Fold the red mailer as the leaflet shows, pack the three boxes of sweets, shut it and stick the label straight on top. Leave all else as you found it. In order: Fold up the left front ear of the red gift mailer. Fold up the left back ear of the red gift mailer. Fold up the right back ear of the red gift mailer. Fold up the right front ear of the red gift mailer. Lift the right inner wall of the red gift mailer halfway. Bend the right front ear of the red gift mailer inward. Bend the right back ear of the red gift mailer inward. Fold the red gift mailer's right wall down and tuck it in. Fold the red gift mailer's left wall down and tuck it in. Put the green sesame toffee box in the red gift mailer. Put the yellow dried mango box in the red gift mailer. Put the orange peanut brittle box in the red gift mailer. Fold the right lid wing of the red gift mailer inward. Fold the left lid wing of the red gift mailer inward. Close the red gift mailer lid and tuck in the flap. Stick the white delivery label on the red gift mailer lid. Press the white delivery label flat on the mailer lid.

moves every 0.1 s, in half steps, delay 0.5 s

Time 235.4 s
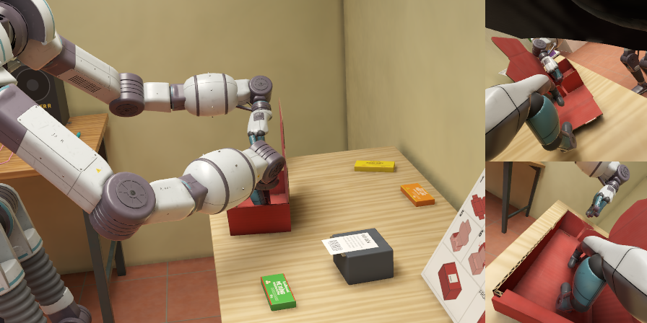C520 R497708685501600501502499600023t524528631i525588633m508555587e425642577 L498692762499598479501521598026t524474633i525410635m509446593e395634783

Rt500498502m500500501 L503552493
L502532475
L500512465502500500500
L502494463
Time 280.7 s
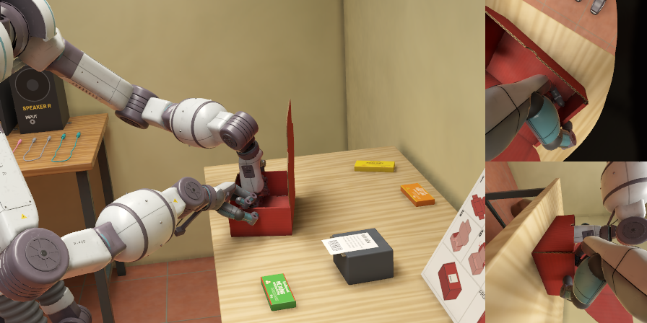C520 R495691658583556505507481598000t524545633i528569636m509556578e385652537 L501694722539547579505413549021t525470634i525411634m509446587e406640767

L501494508504500501500t500499500i500502500
L503488508500500502500t500501500i500499500m500500501
L503486506508502499500
L502490502520504497500t500502500i500499500
L500492498524504496500t500502500i500499500
L499492496524504496500t499499499i500500501m500500507
L499498494530504495500t499496498i500503500m500500505
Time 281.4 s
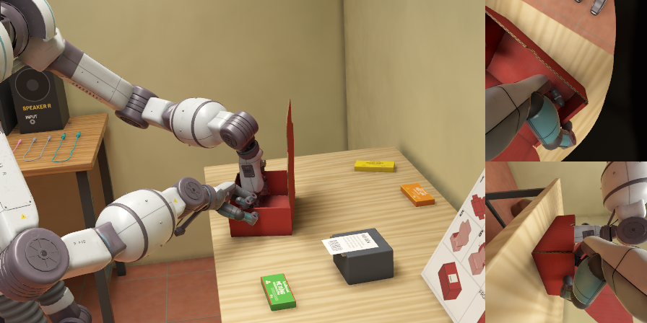C520 R495691658583556505507481598000t524545633i528569636m509556578e385652537 L501694722538548579506413550021t525470634i525412634m509446585e406640767

L499504494536504496500t499493498i500506500m500499500
L499504494538504496500t500493498i501507499m500500496
L499504494536502496500t500495499
L498508500524500498500t500497499i500505499m500500496
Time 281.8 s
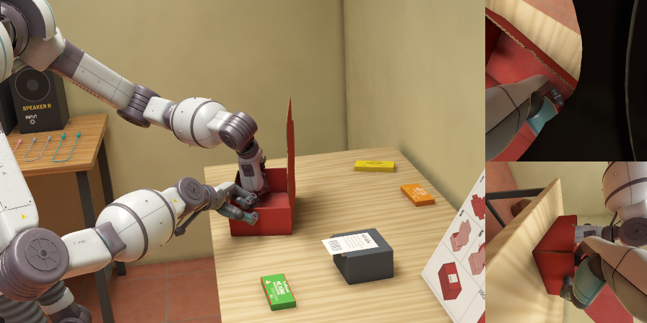C520 R495691658583556505507481598000t524545633i528569636m509556578e385652537 L502690722541540582505409542025t525472634i525408634m509446586e408639766

L501514506t500498499i500503500
L500518510t500497499i500503500m500500497
L500522512t500495499i500503500m500500497
L502524512t500493499i500503500
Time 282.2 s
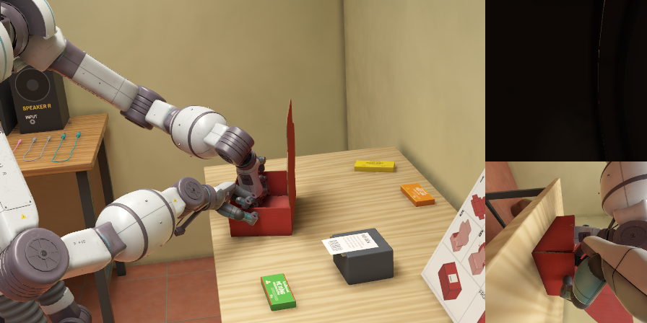C520 R495691658583556505507481598000t524545633i528569636m509556578e385652537 L502689721545520587502402521019t524467633i525410634m509445589e412639761

L502526512t501492499m500499499
Ri503485490 Lt501491498
Lt501490497i500499500
Lm500500499
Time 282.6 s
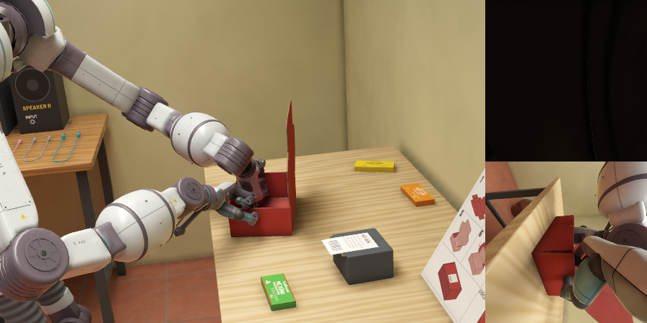C520 R495691658583556505507481598000t524545633i528569636m509556578e385652538 L501690720545512589501401513014t524465632i526417633m509446585e413640758

Lm500500498
Lt501491497i499496501m500500497
Lt501492496
Rt504508497i502488493 L502518512t501493497i499495502
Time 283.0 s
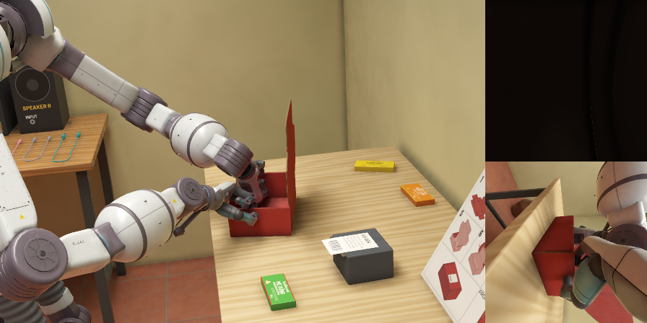C520 R494691658583556505507481598000t524545633i527570636m509556578e385652538 L501691719545512589501401513013t524467634i527423632m509445583e413640757

Rt502503499i501496498 L503502506494502501500t501494498m500500502
Rt500499500i500501500 L502486500484502503500t501497498i499494502m500500507
L503476493478498504500t501503500i499493502m500500507
Rt500499500i500501500 L502472489474496504500t500506501i499494502m500500508
Rt500499500i500501500 L500476486472496505500t499506500m500500507
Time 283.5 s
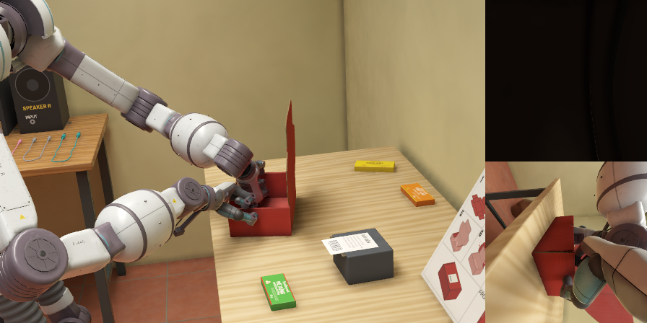C520 R494691658583556505507481598000t524545633i527570636m509556578e385652538 L501691720545512589501401513012t524467634i527424632m509445580e413640758

R498494500 L498480488472496505500t500502499i500498500
R496460503500504500500t500495500i499505499m500500501 L498482490472494505500m500500503
R496424503500508502500t500498500i499503499m500499504e515486491 L498480490472494505500t500501500i500499500
R493422495501510508500t500496500i499505500m500499506e524476484 L498480488469494507500t500504500i499497500
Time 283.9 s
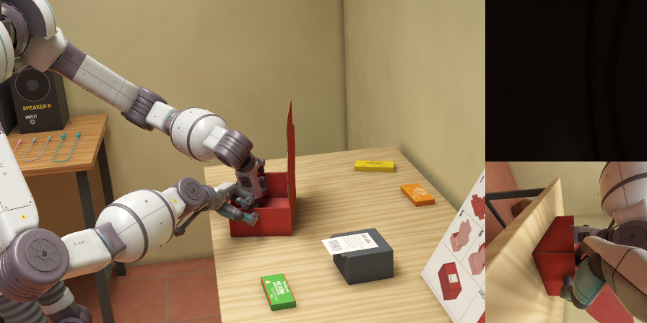C520 R495691658582556505507481598000t524544633i527571636m509556578e385652537 L501689719545522587503403523013t524465633i526417634m509445586e412640761

R490438488501510516500t500494500i499506500m500499508e527472481 L500478488467494510500
R491462481502508526500t500491501i499508500m500499508 L500478488468492512500
R493478481503508532500t501491500i499510500m500500507 L500478490468492512500i500499500
R492488479504508534500t501491499i499509499m500500505 L499480494465492510500
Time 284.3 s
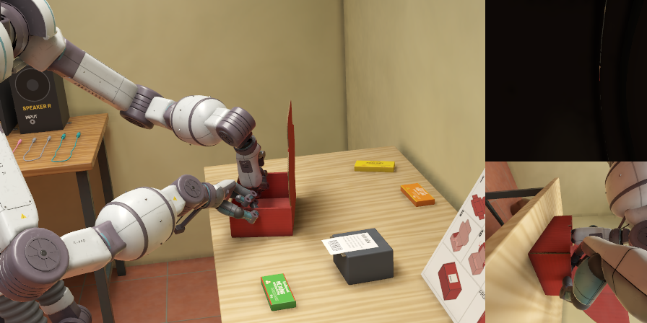C520 R495687658583556504508481598002t524542633i527573636m509556578e385651536 L501684716541541581506410543021t524470633i525413635m509445592e410639763

R490490475504508536500t500494500 L498480498465494510500
R490488475504508536500m500500502 L497480505468494512500
R492490475504508536500i500501500 L498480511468494514500
R491492473502508536500 L497482517466496514500
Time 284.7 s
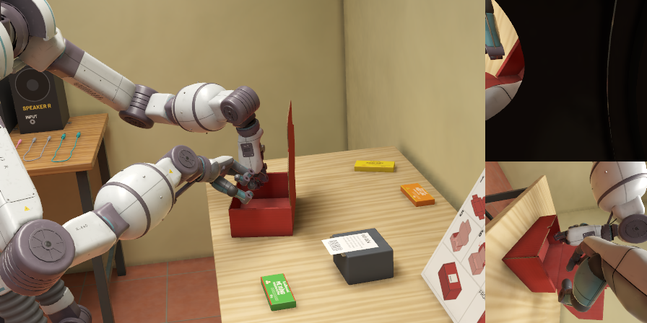C520 R493673655576565499517481597012t524535633i526581636m509554587e391645532 L500680713533562571509423563026t524474633i525411635m509445593e409639765

R491492473502508536500 L498482525466496512500
R492492475504508536500 L497480529468496514500
R494492475504508536500 L495480531468498514500
R493492473504508536500 L497482531466498514500
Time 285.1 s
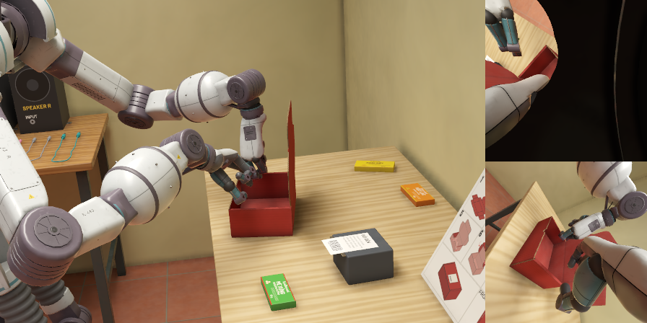C520 R490671650558582498527484595025t524527633i525589635m509554592e397637528 L500675711524580554511442581026t524474633i525410635m509445593e407640766

R493492473504508534500 L497484531466496514500
R491494473504508534500 L497482531468496514500
R494494475504508534500 L497484529469498511500
R495496485502504522500 L497492519481498507500
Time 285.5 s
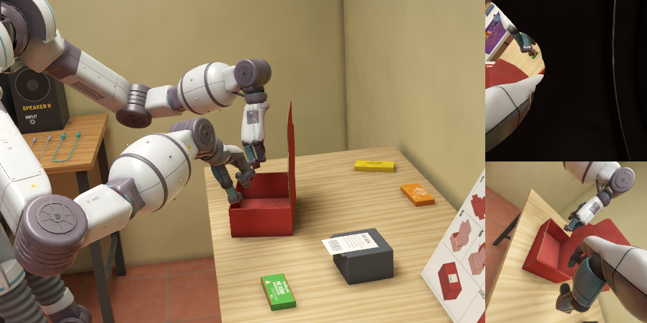C520 R486670644535594497536489592025t524526633i525590635m509554593e402631525 L499671715514593533513465593026t524474633i525410635m509445593e404640770

L499500506
hold
hold
hold
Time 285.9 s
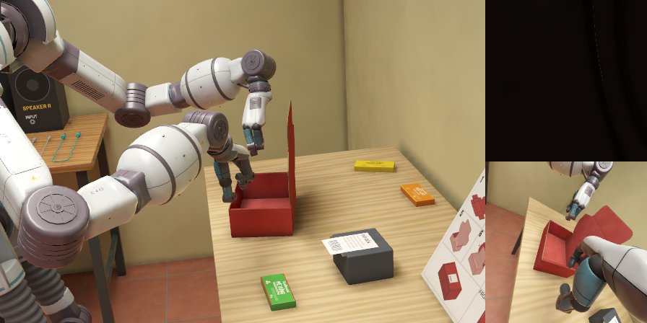C520 R483668639510600499544496590025t524526633i525590635m509554593e405626523 L497667720504600508513491599026t524474633i525410635m509445593e401640772

hold
hold
Rt500499501i500502503m500500501
Rt501494509i499510512m499501514
